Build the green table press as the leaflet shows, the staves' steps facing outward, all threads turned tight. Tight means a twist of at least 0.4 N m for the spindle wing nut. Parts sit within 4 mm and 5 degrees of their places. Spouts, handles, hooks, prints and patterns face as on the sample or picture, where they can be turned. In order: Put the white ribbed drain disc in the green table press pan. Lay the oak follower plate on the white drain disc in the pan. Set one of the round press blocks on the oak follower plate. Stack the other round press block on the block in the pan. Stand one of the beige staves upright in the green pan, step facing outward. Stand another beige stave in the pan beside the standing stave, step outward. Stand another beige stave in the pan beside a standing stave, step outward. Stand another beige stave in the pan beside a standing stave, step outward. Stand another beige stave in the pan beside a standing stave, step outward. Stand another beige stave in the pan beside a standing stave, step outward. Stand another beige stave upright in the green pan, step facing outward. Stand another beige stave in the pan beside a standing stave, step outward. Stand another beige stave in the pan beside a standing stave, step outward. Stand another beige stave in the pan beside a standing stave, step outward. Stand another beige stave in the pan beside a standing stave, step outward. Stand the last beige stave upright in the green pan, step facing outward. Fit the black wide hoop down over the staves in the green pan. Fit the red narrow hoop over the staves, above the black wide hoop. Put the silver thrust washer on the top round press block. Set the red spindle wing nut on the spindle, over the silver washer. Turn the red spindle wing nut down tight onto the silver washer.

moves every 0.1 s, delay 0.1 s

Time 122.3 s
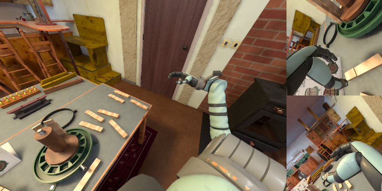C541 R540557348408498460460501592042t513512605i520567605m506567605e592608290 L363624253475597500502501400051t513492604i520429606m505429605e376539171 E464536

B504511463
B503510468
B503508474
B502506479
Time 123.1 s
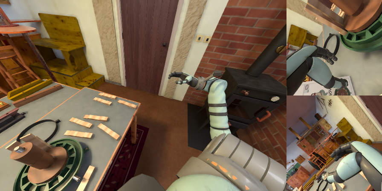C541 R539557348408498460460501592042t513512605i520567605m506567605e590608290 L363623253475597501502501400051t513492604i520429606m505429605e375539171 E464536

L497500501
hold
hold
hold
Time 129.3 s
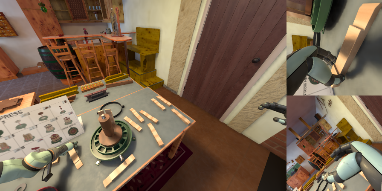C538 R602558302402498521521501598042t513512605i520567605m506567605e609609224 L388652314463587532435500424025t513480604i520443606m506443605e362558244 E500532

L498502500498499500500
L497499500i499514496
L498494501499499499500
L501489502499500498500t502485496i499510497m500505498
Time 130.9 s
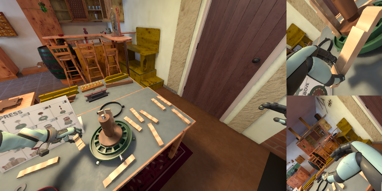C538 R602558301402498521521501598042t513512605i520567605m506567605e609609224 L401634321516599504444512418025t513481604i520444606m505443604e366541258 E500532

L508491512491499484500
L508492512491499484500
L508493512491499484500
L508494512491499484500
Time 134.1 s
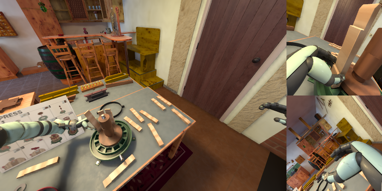C538 R602558301402498521521501598042t513512605i520567605m506567605e609609224 L426627336589531466462507408025t514481604i520443606m506443604e383566284 E500532

L502506501499501509500
L506506503498501513500
L507505504499500514500
L504504503499500509500
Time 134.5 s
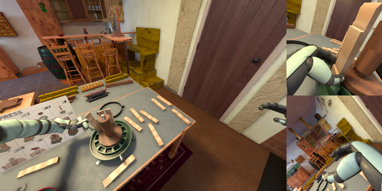C538 R602558301402498521521501598042t513512605i520567605m506567605e609609224 L428629336584541465461502408025t512480604i520443606m506442605e382561284 E500532

hold
hold
hold
hold
Rt500497500i500503500m500503500 L498507502t503484496i499511497m499507498
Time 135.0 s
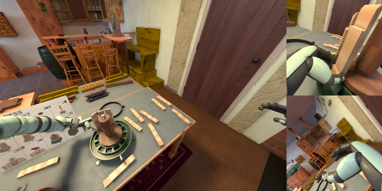C538 R602558301402498521521501598042t513512605i520567605m506567605e609609224 L429630336580548464461498408025t513480604i520443606m506443605e382558285 E500532

Rt500496500i500504500m500504500 L498512502t501494499i500504499m500502499
Rt500496500m500504500 L499510502t500501500i500499500m500499500
L498504502t500501500
L495501503t500501500i499498500m500498500
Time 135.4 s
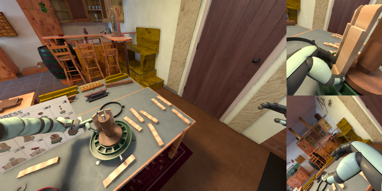C538 R602558301402498521521501598048t513509605i520570606m506570605e609609224 L429633336580548464461498408027t513482604i520443606m506442605e383561286 E500532

L492500504t500502500i500498500m500497500
L487498505t500505500i500493500m500494500
L481494504500500501500t500507500i500491499m500493500
L478488500500500502500t500504500i500493499
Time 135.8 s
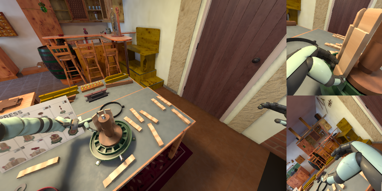C538 R602558301402498521521501598050t513508605i520571605m506571605e609609224 L426632337580548464461498408033t513484604i520439606m506439605e383561286 E500532

L477483495500500503500i500497499
L480481487
L485483479
L491487477500501498500
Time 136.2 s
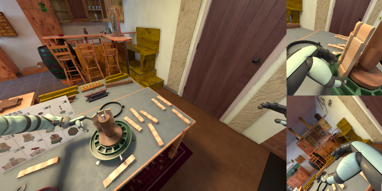C538 R602558301402498521521501598050t513508605i520571605m506571605e609609224 L417625334579551465461497408042t513488604i520433605m506433605e378553281 E500532

L496492479500501497500e485486477
L499498484
L500501490499500498500
L500501496
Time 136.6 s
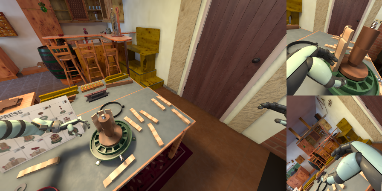C538 R602558301402498521521501598050t513508605i520571605m506571605e609609224 L415620324580549465461498408042t513488604i520433605m506433605e373548273 E500532

L498501500
L498502501
hold
hold
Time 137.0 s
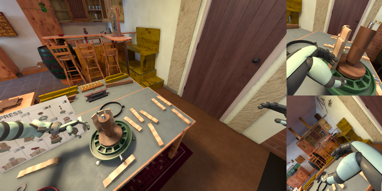C538 R602558301402498521521501598050t513508605i520571605m506571605e609609224 L416620322580548464461498408042t513488604i520433605m506433605e372548272 E500532

hold
R498500501
R496499501 L498502502
hold
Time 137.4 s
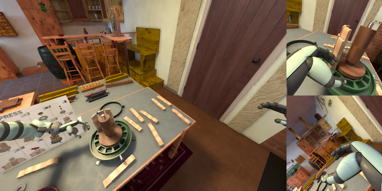C538 R601558301402498521521501598050t513508605i520571605m506571605e609609224 L416620322580548464461498408042t513488604i520433605m506433605e372548272 E500532

hold
hold
B501498504
B504493513
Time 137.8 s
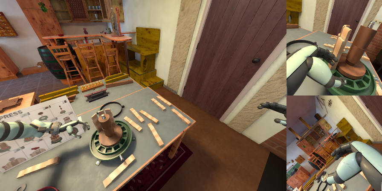C538 R601558301402498521521501598050t513508605i520571605m506571605e609609223 L416620322580548464461498408042t513488604i520433605m506433605e372548272 E500532

B507486526
L500501503500500500500 B510480539
B514475550
B517470559
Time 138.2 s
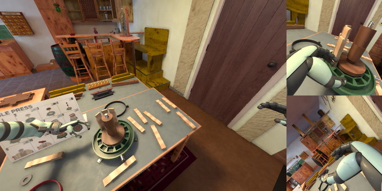C538 R602558302402498521521501598050t513508605i520571605m506571605e609609221 L416620323580548465461498408042t513488604i520433605m506433605e373548274 E500532

B519466567
B520465571
L498502502 B521464573
B521464573
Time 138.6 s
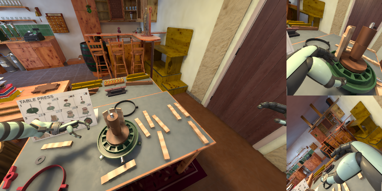C538 R601558301402497521521501598050t513508605i520571605m506571605e607609220 L416620323580548465461498408042t513488604i520433605m506433605e371548275 E500532

B520465570
B519468566
B518472559
B514476548
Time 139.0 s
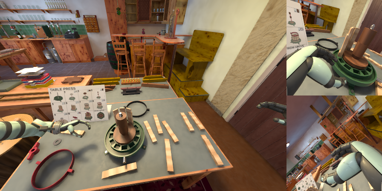C537 R603557304402498521521500598050t513508605i520571605m506571605e611609226 L418621325581548465461499408042t513488604i520433605m506433605e376549279 E500532

B510481536
B506487523
B502494510
hold
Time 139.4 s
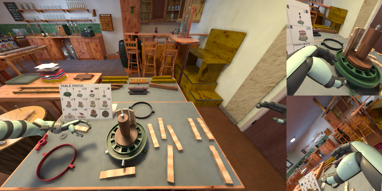C538 R603559303402497521521502598050t513508605i520571605m506571605e610609226 L418621324580548464461498408042t513488604i520433605m506433605e374549275 E500532

hold
hold
hold
hold
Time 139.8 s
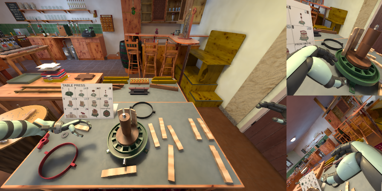C537 R604558304402498521521501598050t513508605i520571605m506571605e613609228 L418621325581547465461498408042t513488604i520433605m506433605e376549277 E500532

hold
hold
hold
hold
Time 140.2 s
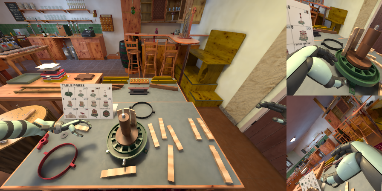C537 R603558304402498521521501598050t513508605i520571605m506571605e612609228 L418621325580548465461498408042t513488604i520433605m506433605e376549276 E500532

R500505504498501499500 L500502502
R501509506497502497500
R502513508495504495500
R502518510492506494500
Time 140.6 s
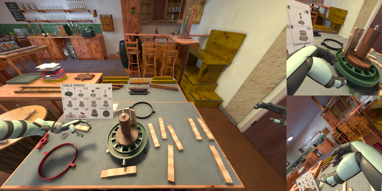C538 R603561305403502523524504597050t513508605i520571605m506571605e612609227 L419621325580548465461498408042t513488604i520433605m506433605e376549276 E500532

R502522512490508492500
R502525514489509491500
R502527515488510490500e500498486
R502528516487510490500
